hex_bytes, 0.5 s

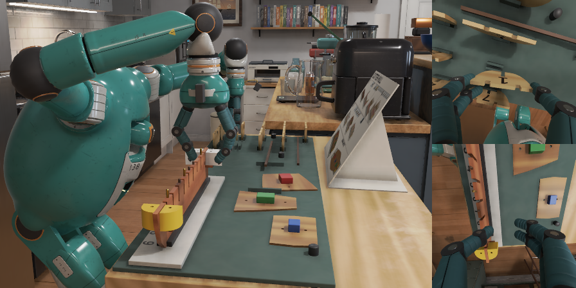R -19 218 854, 2 100 0, 99 -2 -17, 34, tips 0 -26 145, 12 25 146, -12 25 147. L 62 285 1510, 0 100 0, 4 0 -100, 86, tips 0 53 145, 12 -56 146, -12 -45 147. Base. Camera 384, 0 23 97, 100 0 0

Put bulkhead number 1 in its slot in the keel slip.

800800800800800800BA8800800800800800800800800800672D266BB80C8072FD68580085C7FF8007B68058007C67F6800800800
